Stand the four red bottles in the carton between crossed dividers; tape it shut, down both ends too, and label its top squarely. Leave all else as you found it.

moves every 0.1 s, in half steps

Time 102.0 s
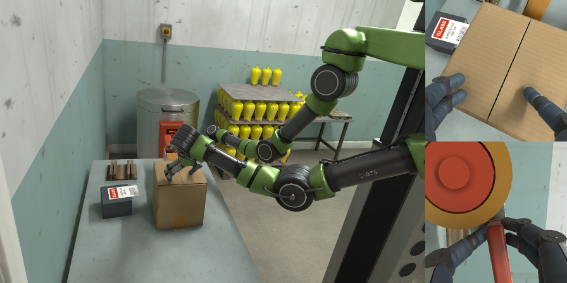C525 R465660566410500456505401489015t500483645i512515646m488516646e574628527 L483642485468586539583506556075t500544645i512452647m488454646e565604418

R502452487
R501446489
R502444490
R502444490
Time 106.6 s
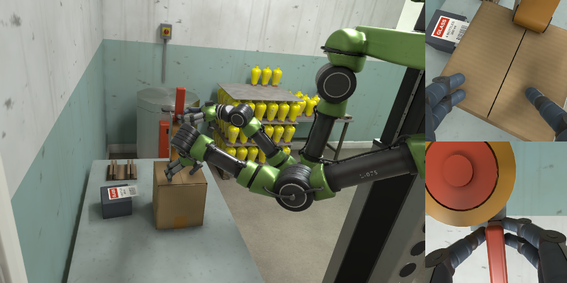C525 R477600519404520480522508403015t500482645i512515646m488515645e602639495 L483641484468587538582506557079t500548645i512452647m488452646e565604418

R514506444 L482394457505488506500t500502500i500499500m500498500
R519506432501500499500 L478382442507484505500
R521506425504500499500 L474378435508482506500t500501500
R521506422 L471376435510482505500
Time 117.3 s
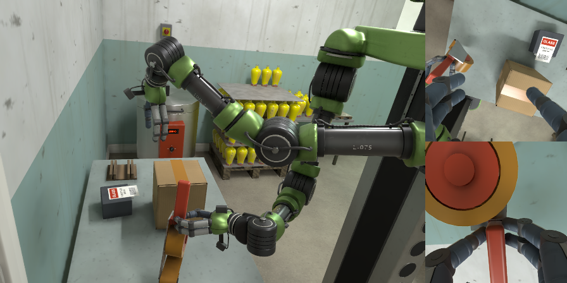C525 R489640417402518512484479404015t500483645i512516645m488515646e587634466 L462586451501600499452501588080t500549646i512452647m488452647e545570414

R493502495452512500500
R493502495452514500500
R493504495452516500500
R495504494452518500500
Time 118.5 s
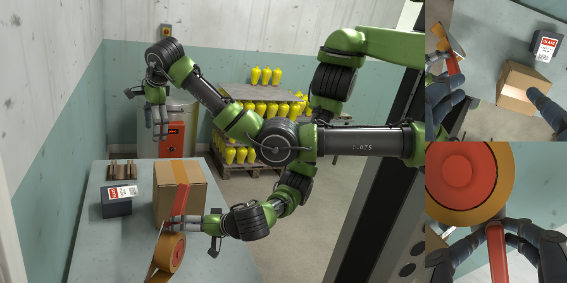C525 R486643416406526520467433434015t500483645i512515645m488516646e583631462 L463586451501600499452501588080t500549646i512452647m488452647e545570414

hold
R500502497484508501500
R497508497472516501500
R495512494460524501500
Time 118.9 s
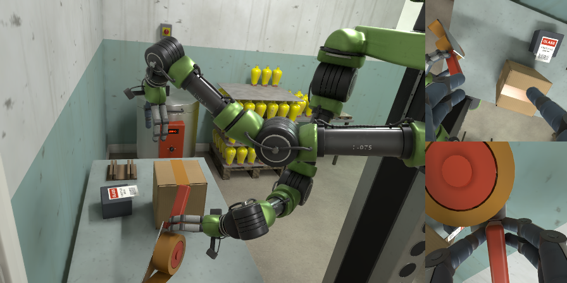C525 R486644416407528522464427442015t500483645i512515646m488516646e582631462 L463586451501600499452501588080t500549646i512452647m488452647e545570414

R495514494457528501500
R493514493458530498500
R493516493460532498500
R492518494463536495500
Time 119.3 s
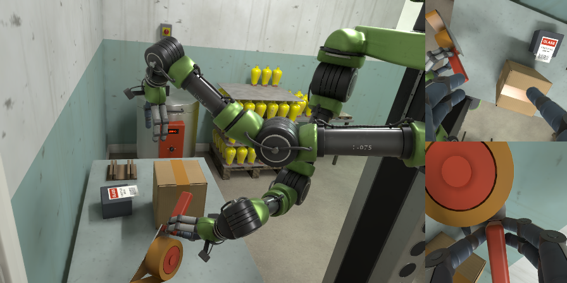C525 R484647415412535531456417467015t500483645i512515646m488516646e579629459 L462586451501600499452501588080t500549646i512452647m488452647e545570414

R492522494465538494500
R492522494469540493500
R490524492471542491500
R490524492477544489500
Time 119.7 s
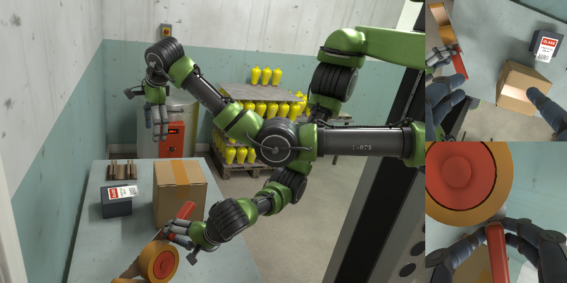C525 R483652414422545544447415492015t500483645i512515646m488516646e573625455 L462586451501600499452501588080t500549646i512452647m488452647e545570414

R490524492481546488500
R490526492485546486500
R490528492487544485500
R490542498485534489500
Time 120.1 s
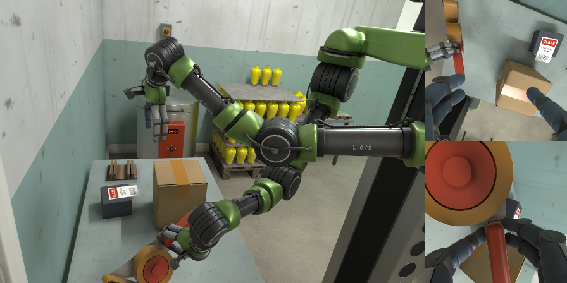C525 R481657413439554558441420513015t500483645i512515646m488516646e564617448 L462586451501600499452501588080t500549646i512452647m488452647e545570414

R491558502482524492500
R495568507483512496500
R497566508486506496500
R497552511483500493500
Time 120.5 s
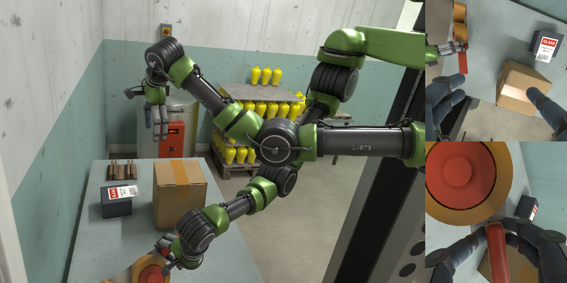C525 R480668414446561558440424525015t500483645i512515646m488516646e560614448 L462586451501600499452501588080t500549646i512452647m488452647e545570414

R492538518478500490500
R486524526467500484500
R483518535460500480500
R481518539457500477500
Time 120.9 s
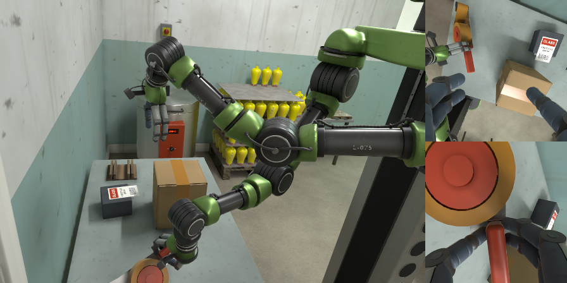C525 R478673418452575546434435537015t500483645i512515646m488516646e559617454 L463586451500600499452501588080t500549646i512452647m488452647e545570414

R478522539456500475500
R478524539457500474500
R480526537456500475500
R483528535456500475500
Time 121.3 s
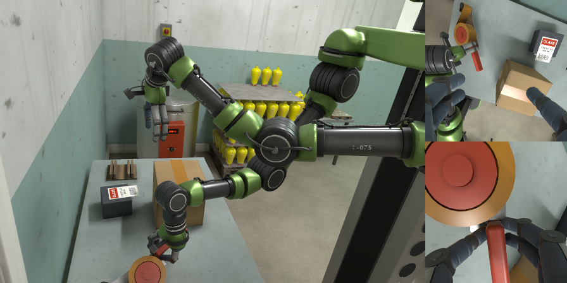C525 R474678424465590526426456551015t500483645i512515646m488516646e555619462 L462586451501600499452501588080t500549646i512452647m488452647e545570414

R484530533456500475500
R486530529456500475500
R486532526456500475500
R487532525457500474500
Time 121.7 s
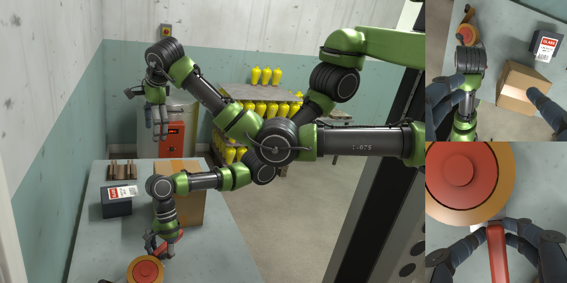C525 R472684428479598502421482558015t500483645i512515646m488516646e550618470 L462586451501600499452501588080t500549646i512452647m488452647e545570414

R489530521460500477500
R492524518466500480500
R495516512474500486500
R498508507483500491500
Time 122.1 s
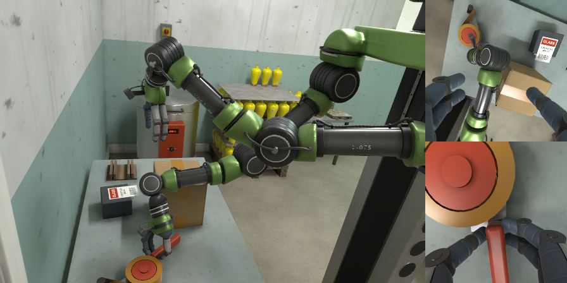C525 R470688430490598484420502560015t500483645i512515646m488516646e543614474 L462586451501600499452501588080t500549646i512452647m488452647e545570414

hold
hold
hold
hold
Rt500523489i500482492m500482493 L525498491501500501500
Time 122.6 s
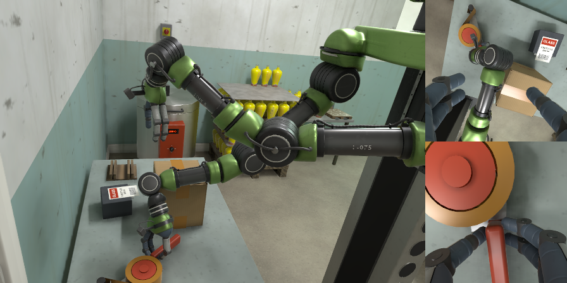C525 R470689430491598482420504560015t500483645i512515646m488516646e542613475 L463586451501600499452501588080t500549646i512452647m488452647e545570414

R503496500t500508497i500494498m500494498 L550498484504498504500
Rt500499500i500501500m500501500 L584498473505498506500
R504490499t500498500i500502500m500502500 L605498464507496507500
R504470499t500498500i500503500m500503500 L617498462508496509500
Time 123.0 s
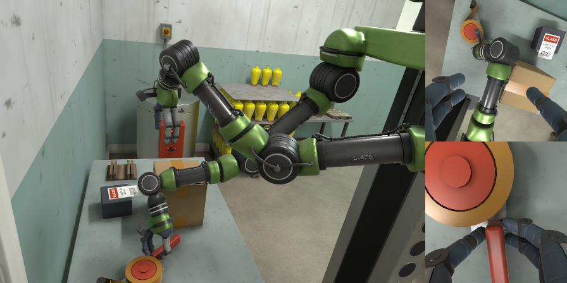C525 R470688430491598482420504560020t500480645i512517646m488518646e542613475 L472586448497600502451497587080t500549646i512452647m488452647e549583412

R504446499t500497500i500504500m500504500 L617500462508496509500
R504414499498504504500t500489500i500512500m500512500 L599500467
R503392500495510507500 L576500474504498504500
R504376502491516514500 L546500485
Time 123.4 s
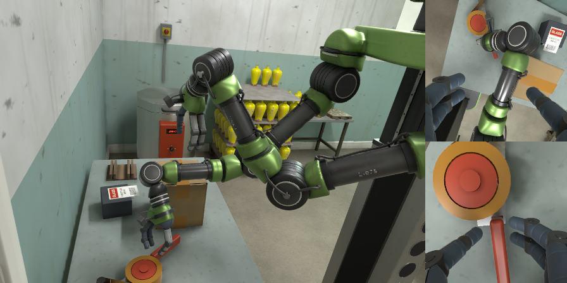C525 R470677430489598481421503561038t500471646i512526646m488527646e545616476 L489586443492600506450491586080t500549646i512452647m488452647e557597409

R504370502488522519500 L523498493
R506372500486524521500i500502500
R506378500485524519500 L504498499
R506398497485520516500
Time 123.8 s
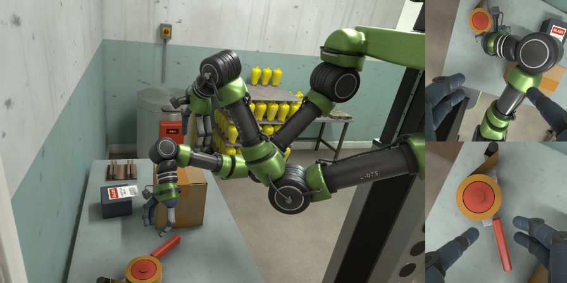C525 R470656430476594476429500571044t500469645i512530646m488530646e552622479 L491586442492599506450491586080t500549646i512452647m488452647e558599409

R504420499487516512500
R504452499
hold
hold
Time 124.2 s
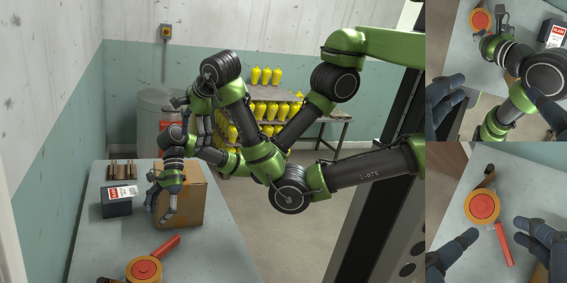C525 R470646430470591473434501575045t500469645i512530646m488530646e554624480 L491586442492600506450491586080t500549646i512452647m488452647e558599409

hold
hold
R501492499 L504494499
R501480499e497482500 L504480499e499482499
R501460499e497464500 L504462499e497464497
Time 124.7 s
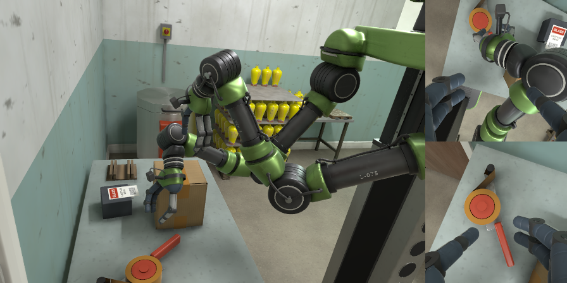C525 R470645430470591473434501575045t500469645i512530646m488530646e554623480 L491586442492600506450491586080t500549646i512452647m488452647e557599409

R503444500e497448500 L501444499e496446498
R504438499e497442500 L504438499e496440498
R504444499e499442499 L503442497e499442499
R501458499e500452500 L503458497e502454496
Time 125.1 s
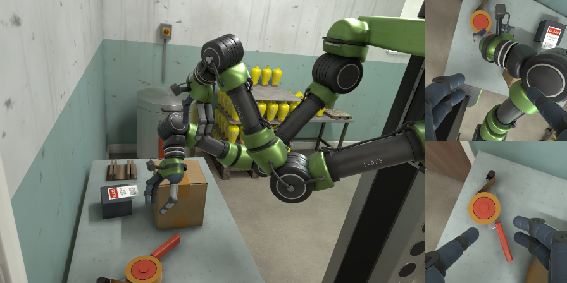C525 R470636430470591472434501575045t500469645i512530646m488530646e554615480 L491577442492600506450491586080t500549646i512452647m488452647e557590409

L501476499
hold
hold
hold
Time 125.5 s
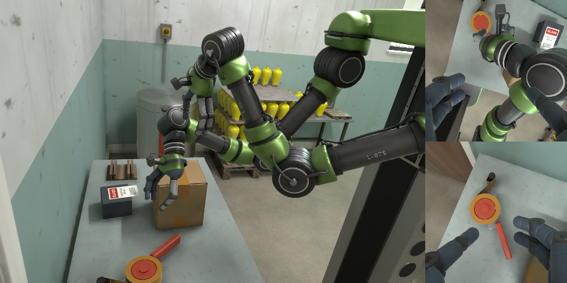C525 R470634430470591473434501575045t500469645i512530646m488530646e554611480 L491574442492600506450491586080t500549646i512452647m488452647e558587409

hold
L504498499
B496495500
B487485500
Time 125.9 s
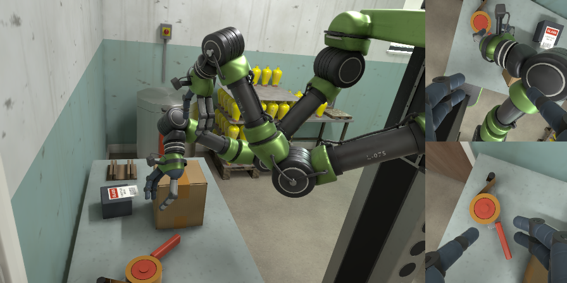C525 R470634431470591473434501575045t500469645i512530646m488530646e555611481 L492574443492599506450491586080t500549646i512452647m488452647e558587409

R504496502 B475473500
B467464500
B462458499
B462457499
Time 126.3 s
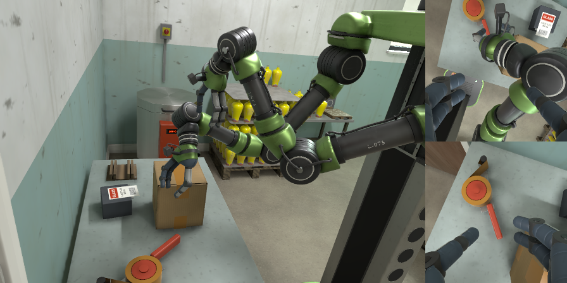C525 R481633450470591473434501575045t500469645i512530646m488530646e563612497 L502573462492599506450491586080t500549646i512452647m488452647e566587425

B466462500
B474471500
B485484500
B496493500
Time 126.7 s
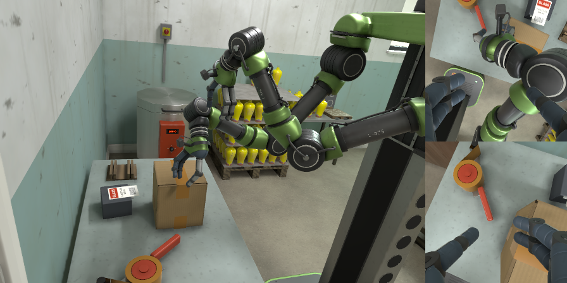C525 R487633463470591472434501575045t500469645i512530646m488530646e571611512 L508574475492600506450491586080t500549646i512452647m488452647e574587440

B506495500
B513488500
B519480500
B524471500
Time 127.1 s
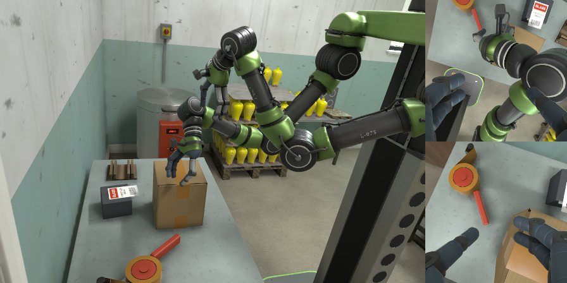C525 R480633465470591473434500575045t500469645i512530646m488530646e565611515 L501574476492599507450490586080t500549646i512452647m488452647e569587443

R501500513499500501500 B529464499
B535458499
B539454500
B543450501
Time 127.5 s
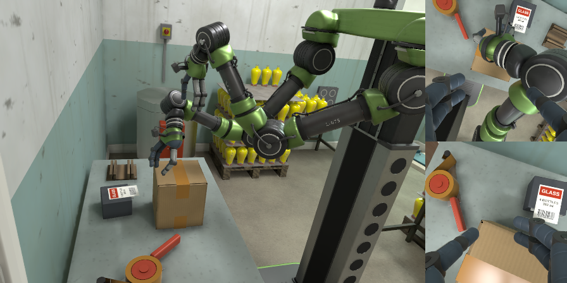C525 R461634480469591473434500575045t500469645i512530646m488530646e549611528 L483574492492599506450491586080t500549646i512452647m488452647e551587456

B545448500
B547446500
B547445499
B547445500
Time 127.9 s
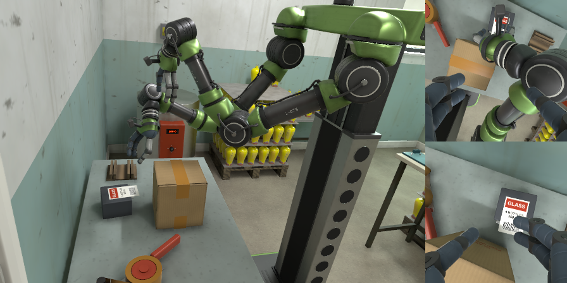C525 R437634497469591473434500575045t500469645i512530646m488530646e525612544 L458574509492600506450491586080t500549646i512452647m488452647e528587473

B546446499
B544449500
B541453500
B537458500
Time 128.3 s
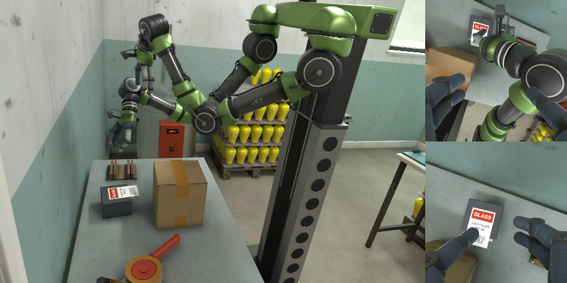C525 R415634513469591472434501575045t500469645i512530646m488530646e502612560 L436574525492600506450491586080t500549646i512452647m488452647e505587489

B532463500
B526469500
B521475500
B515483499
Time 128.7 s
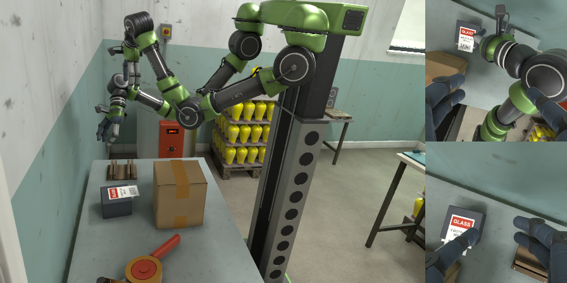C525 R402634522469591472434501575045t500469645i512530646m488530646e488612571 L423574534492600506450491586080t500549646i512452647m488452647e491587499

B508491500
hold
hold
hold
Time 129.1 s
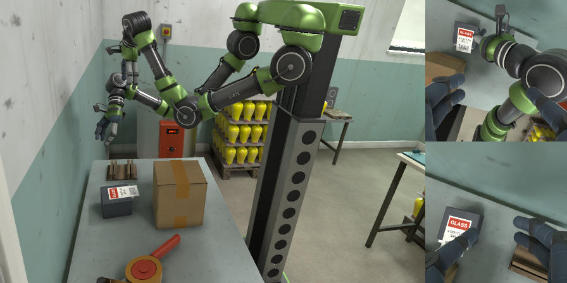C525 R401633522469591473434500575045t500469645i512530646m488530646e486612572 L422574534492599506450491586080t500549646i512452647m488452647e488587501

hold
hold
hold
hold
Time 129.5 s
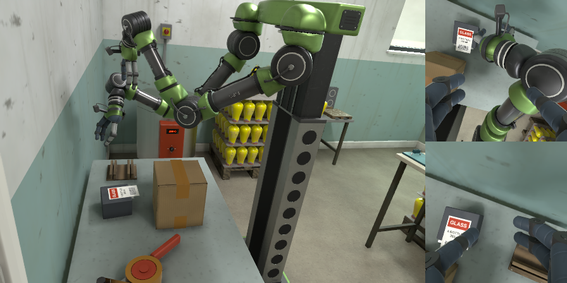C525 R400634523469591473434501576045t500469645i512530646m488530646e485612572 L422574535492600506450491586080t500549646i512452647m488452647e488587501

hold
hold
hold
hold
hold
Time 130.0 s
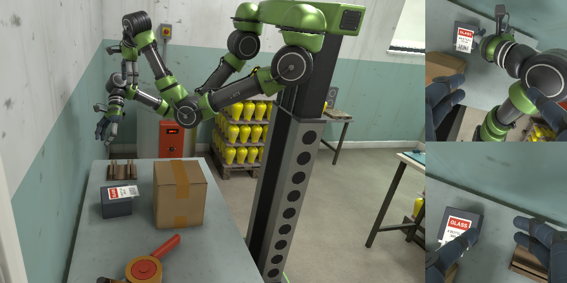C525 R401634523469591473434500576045t500469645i512530646m488530646e485612572 L422574535492599506450491586080t500549646i512452647m488452647e488587501

R513504502498494507500t500497500i500503500m500503500
R525508504499486514500
R542516508497478524500
R550520511497472530500
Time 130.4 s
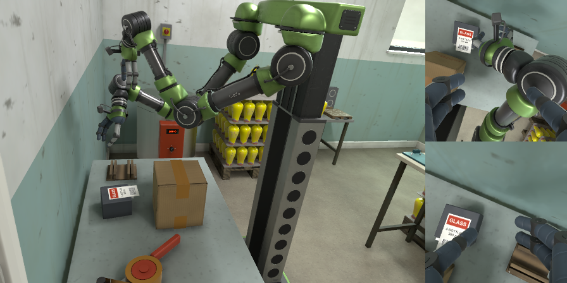C525 R403635523465589470430497571049t500466645i512533646m488533646e489614574 L422574535492600506450491586080t500549646i512452647m488452647e488587501

R557524513495468534500
R559526514495464534500
R560526513495464534500
R560526513497464535500
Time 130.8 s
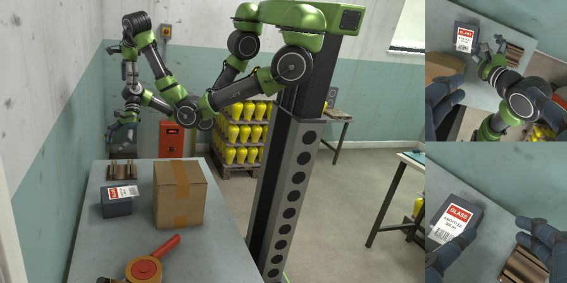C525 R412639526456580460420484558050t500466645i512533646m488533646e502621577 L422574535492600506450491586080t500549646i512452647m488452647e488587501

R560526513497464535500
R560526513495464537500
R559528512494466535500
R559528512495466537500
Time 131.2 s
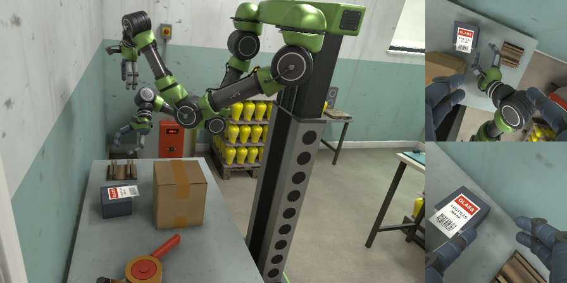C525 R421643528450569448414469541050t500466645i512533646m488533646e515625581 L422574535492600506450491586080t500549646i512452647m488452647e488587501

R556530509497466535500
R555532507497464535500
R555534504497464535500
R554536503495464537500
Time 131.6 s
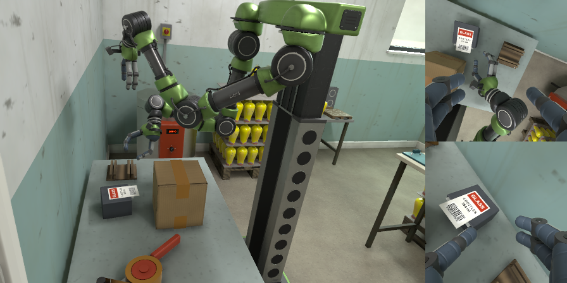C525 R430648529448558437416453526050t500466645i512533646m488533646e527627584 L422574535492600506450491586080t500549646i512452647m488452647e488587501

R551538500495464537500
R548540497495464537500
R544544492497464535500
R540546488497466535500
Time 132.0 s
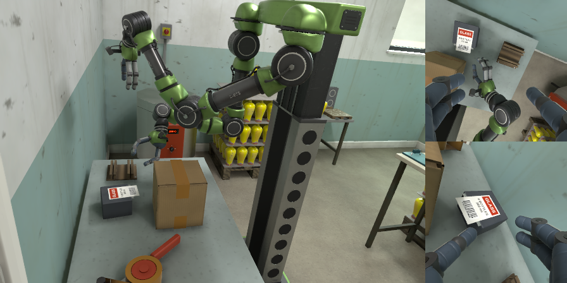C525 R438654529452545425424436511050t500466645i512533646m488533646e536627586 L422574535492600506450491586080t500549646i512452647m488452647e488587501

R535548482495466534500
R528548477495466537500
R518550473495464537500
R510548469495464537500
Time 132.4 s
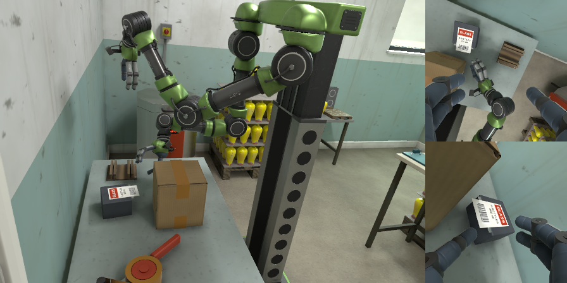C525 R443662525459534415437422499050t500466645i512533646m488533646e539627587 L422574535492600506450491586080t500549646i512452647m488452647e488587501

R500548465497464535500
R495546462497466535500
R492546459497466535500
R491546460495466534500
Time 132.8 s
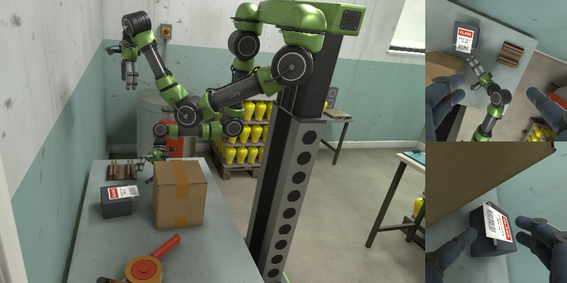C525 R442670519471524407455411491050t500466645i512533646m488533646e534627586 L422574535492600506450491586080t500549646i512452647m488452647e488587501

R488548460497474527500
R488548463499482520500
R490536471
R497520484501496504500
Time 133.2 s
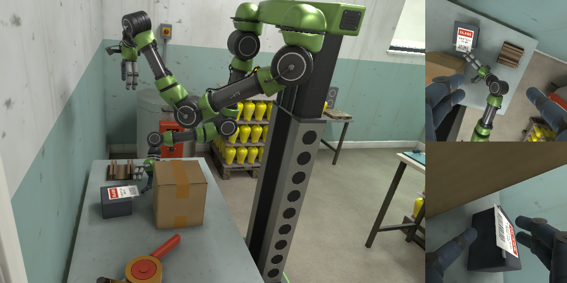C525 R440678513480520404468406487050t500466645i512533646m488533646e527627584 L422574535492600506450491586080t500549646i512452647m488452647e488587501

hold
hold
hold
hold
R492498483t500505500i500496500m500496500 Lt500492500i500509500m500508500
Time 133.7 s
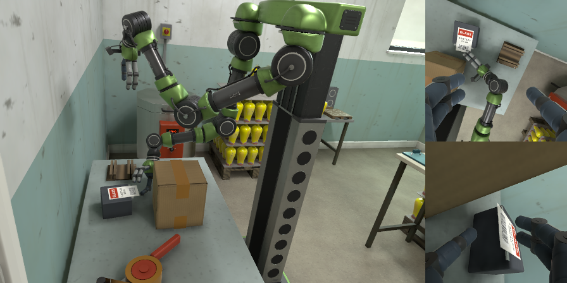C525 R440679512481520404468406487050t500466645i512533646m488533646e526627583 L422574535492600506450491586080t500549646i512452647m488452647e488587501

R483498467 Lt500488500i500512500m500512500
R477498456499500501500t500505500i500496500m500496500 Lt500488500i500512500m500512500
R475498458t500505500i500496500m500496500 Lt500488500i500512500m500512500
R485496468t500505500i500496500m500496500 Lt500488500i500512500m500512500
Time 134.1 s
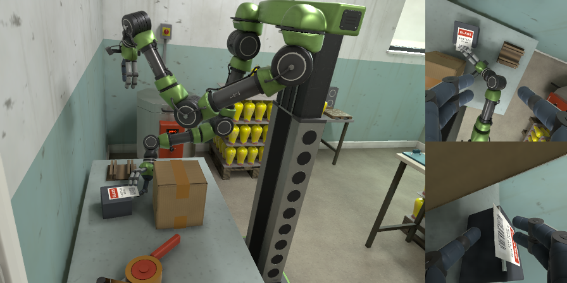C525 R437679507481519404468406487040t500472645i512529646m488529646e522626582 L422574535492600506450491586054t500536646i512465647m488465647e488587501

R492492483500500500500t500505500i500496500m500496500 Lt500488500i500512500m500512500
R500490494t500505500i500496500m500496500 Lt500487500i500512500m500512500
R501490499t500505500i500496500m500496500 L506498497t500488500i500512500m500513500
R501490499t500505500i500496500m500496500 L506500486501502501500t500497499i500502499m500502499
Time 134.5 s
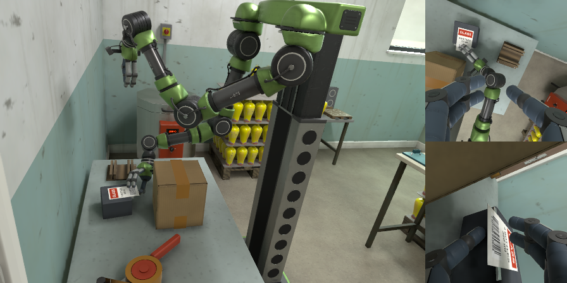C525 R436678505481519404468406487029t500478645i512524646m488524646e520626581 L422574535492600506450491586024t500520646i512480647m488479647e488587501

R501492499t500505500i500496500m500496500 L508500474500504503500t500494498i500505499m500505499
Rt500505500i500496500m500496500 L512502457501506504500t500499500i500501500m500501500
Rt500505500i500496500m500496500 L514504444500506506500t500496499i500503499m500504499
Rt500505500i500496500m500496500 L519506432501508507500t500494499i500505499m500505499
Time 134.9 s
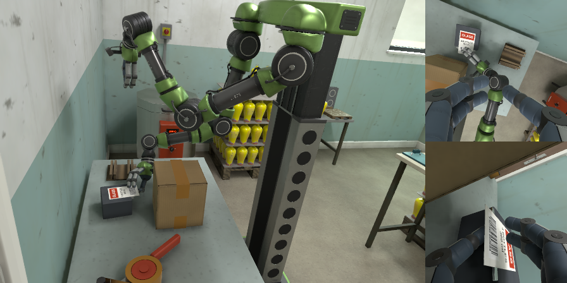C525 R436677504481519404468406487018t500484645i512519646m488519646e520626581 L423574529490599507452489587017t500516645i512483646m488483646e489589497

Rt500505500i500496500m500496500 L521506425504508510500t500499500i500502500m500502500
Rt500505500i500496500m500496500 L524510419505508512500i500500501
Rt500505500i500496500m500496500 L527514419506508513500t500497500i500502500m500502500
Rt500505500i500496500m500496500 L530522422506508513500t500500501i500499500m500499500
